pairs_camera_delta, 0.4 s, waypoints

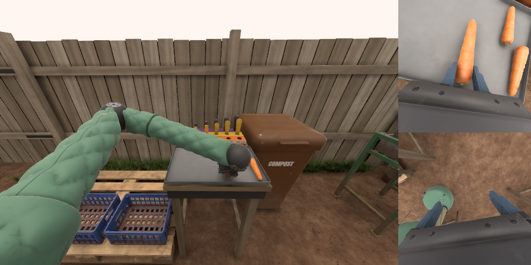R 666 114 218, 0 89 46, 98 10 -19, 110. L 137 185 640, 2 49 87, 100 -8 2, 34. Base. Head 12 27. Camera 499, 0 -89 -46

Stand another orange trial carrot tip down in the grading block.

R: position x=+0 y=+0 z=+0 | L: position x=+22 y=-67 z=+19 rotation rx=-12.6 ry=-7.6 rz=-22.5 grip=-5 | base forward=+0 left=+0 turn_left=+0.0
